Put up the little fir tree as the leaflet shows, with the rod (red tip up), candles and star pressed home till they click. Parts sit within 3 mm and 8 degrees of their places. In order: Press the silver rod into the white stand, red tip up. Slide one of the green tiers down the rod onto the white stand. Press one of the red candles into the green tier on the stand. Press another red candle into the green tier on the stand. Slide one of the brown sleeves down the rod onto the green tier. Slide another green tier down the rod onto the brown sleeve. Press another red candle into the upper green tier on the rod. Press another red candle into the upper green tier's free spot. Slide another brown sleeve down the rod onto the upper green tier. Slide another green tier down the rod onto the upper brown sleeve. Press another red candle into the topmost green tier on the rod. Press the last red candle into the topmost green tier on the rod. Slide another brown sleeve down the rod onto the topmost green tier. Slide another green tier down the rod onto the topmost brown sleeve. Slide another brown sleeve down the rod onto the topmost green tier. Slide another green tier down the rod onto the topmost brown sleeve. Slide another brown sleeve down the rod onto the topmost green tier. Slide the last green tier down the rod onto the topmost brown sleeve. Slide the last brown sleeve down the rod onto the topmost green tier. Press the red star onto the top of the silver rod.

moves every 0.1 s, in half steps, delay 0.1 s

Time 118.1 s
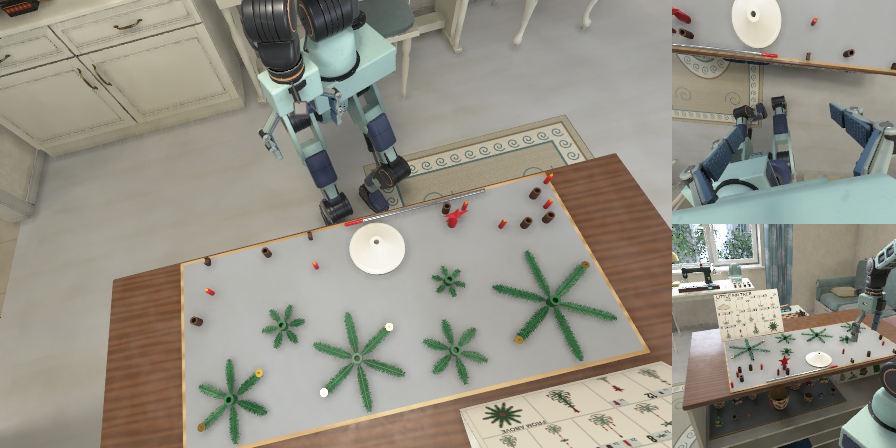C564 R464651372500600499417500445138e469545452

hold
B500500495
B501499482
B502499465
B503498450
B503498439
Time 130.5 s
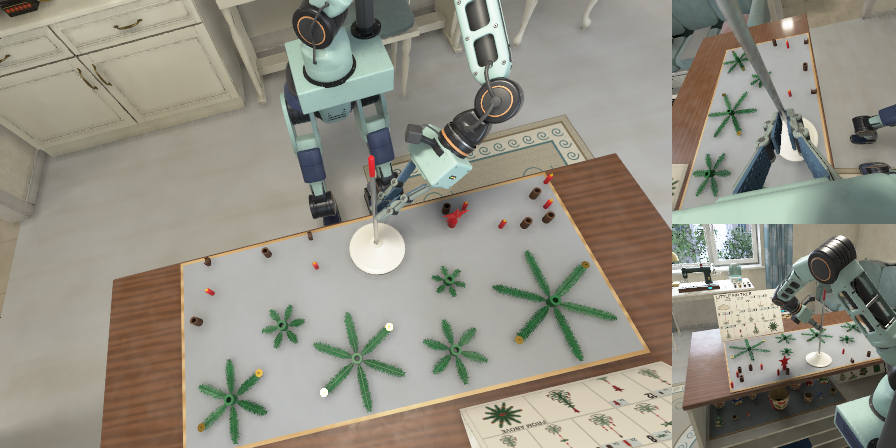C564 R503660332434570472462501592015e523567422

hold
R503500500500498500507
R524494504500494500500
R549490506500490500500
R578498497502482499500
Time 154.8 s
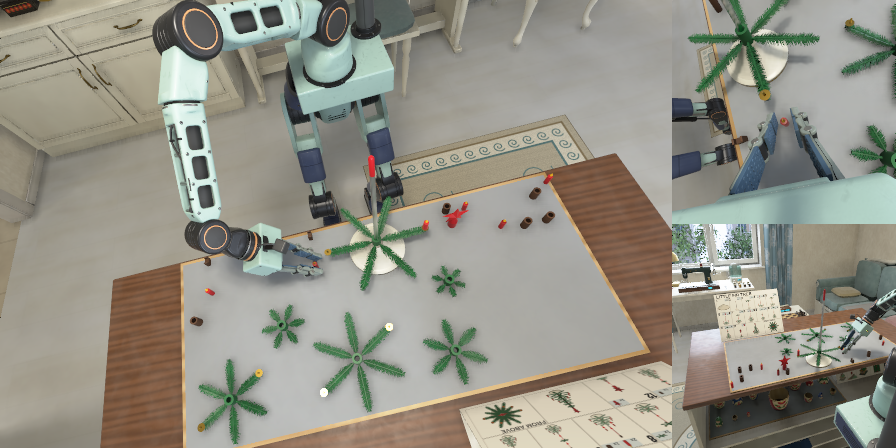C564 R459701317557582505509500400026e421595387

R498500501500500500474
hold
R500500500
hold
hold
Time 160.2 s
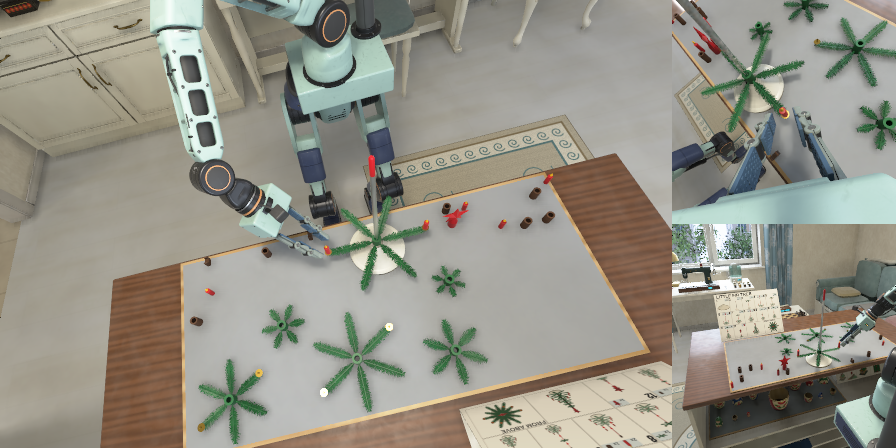C564 R462684325555582483471500404034e425573404

R405498527500508500500
R401510522500514500500
R402518517500516500500
R401522512500518500500
R407530510501518502500e472520507
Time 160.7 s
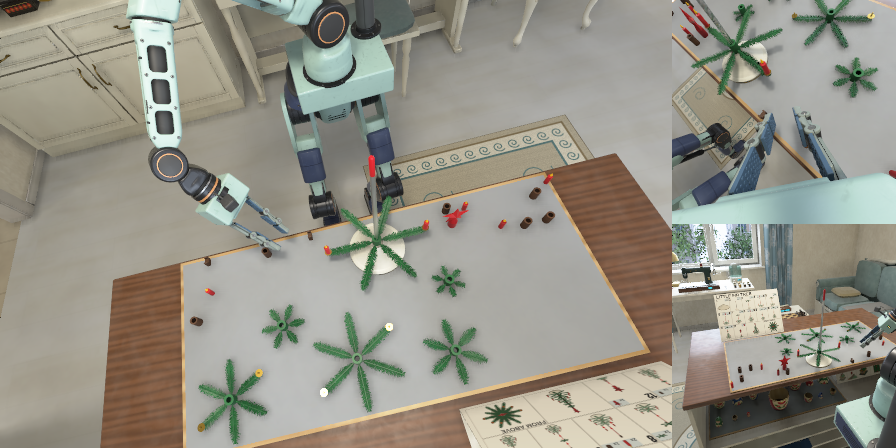C564 R436685330553582477461500408034e417573412

R421536506501516502500
R450538500500512500500
R481534495
R497520497
R502506499500502503500
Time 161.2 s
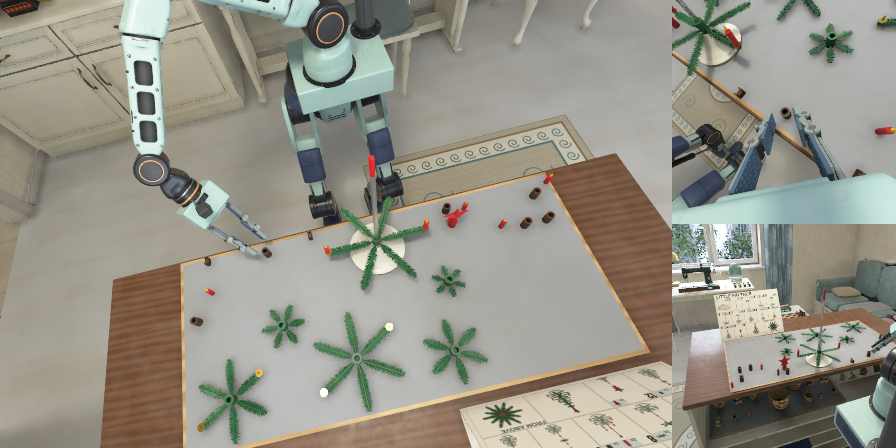C564 R422694331551581472451500413034e410580413

hold
hold
hold
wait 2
R509514492
R518528485
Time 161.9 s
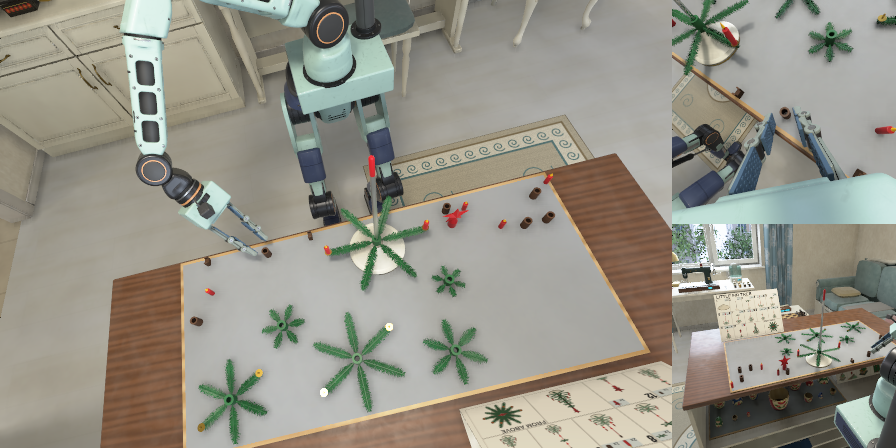C564 R422694331550582472451500413034e410580413

R520532486
R515524490
R510514497
hold
R500500500500500500500
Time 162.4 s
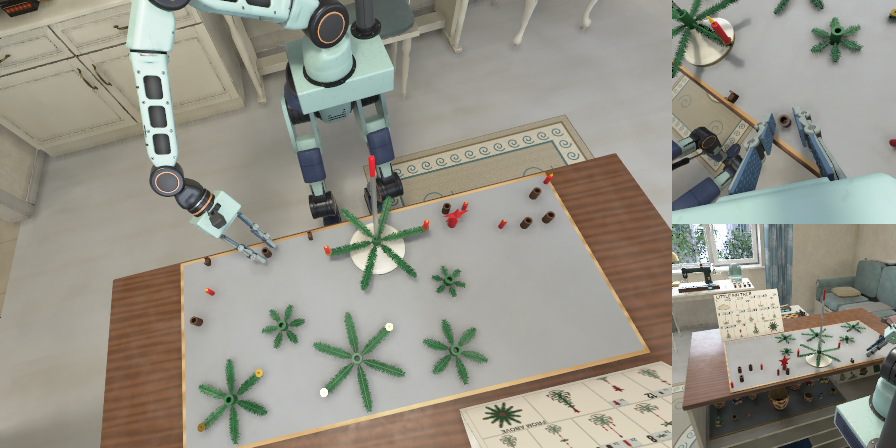C564 R426701328550582472451500413034e409584409

R499500498500500500466
hold
R500500500
hold
hold
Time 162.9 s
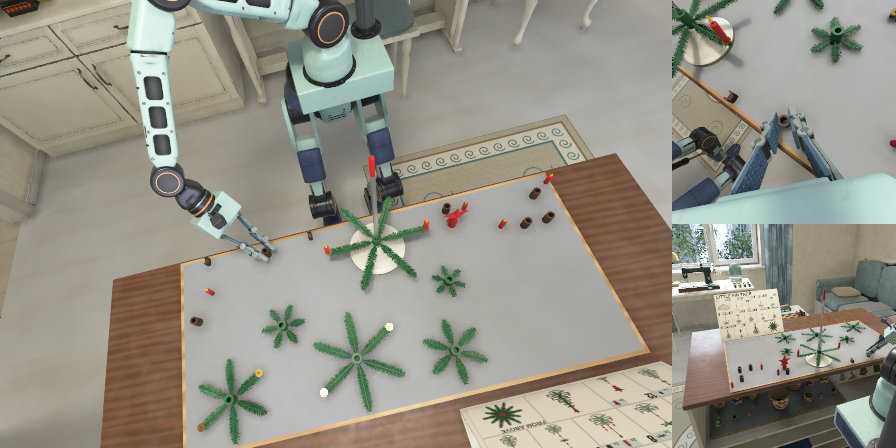C564 R426701328550582472451500413018e409584409

hold
hold
hold
R504476499
R511448501
